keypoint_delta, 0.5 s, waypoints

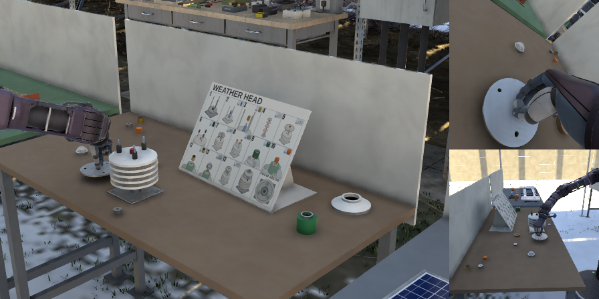R -404 749 1804, 0 100 3, -11 -3 99, 13, tips 13 24 104, 20 51 105, 5 49 105, -8 34 49, -18 33 44. Base. Camera 791, 0 36 93, 100 1 0

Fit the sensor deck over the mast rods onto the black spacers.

R500444500498500513501501488t501514496i499491497m500493497r499502498l500502498 B500500500
